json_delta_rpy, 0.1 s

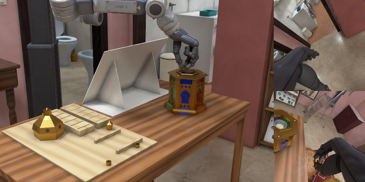R 484 -464 248, 0 -2 -100, 97 23 0, 5, tips 15 36 124, 25 55 125, 6 57 125, -10 43 55, -22 42 51. L 243 548 356, 0 0 -100, -50 -86 0, 96, tips 15 12 123, 21 -106 124, 4 -106 125, -13 -107 122, -28 -104 102. Base. Camera 283 -1621 553, 3 94 -33, 100 -3 1

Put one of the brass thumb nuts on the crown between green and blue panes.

{"right": {"position": {"x": -3.3, "y": 23.2, "z": -5.1}, "rotation": {"roll": 0.1, "pitch": 0.1, "yaw": 6.6}, "grip": 0.00}, "left": {"position": {"x": 0.1, "y": 0.3, "z": -0.2}}}
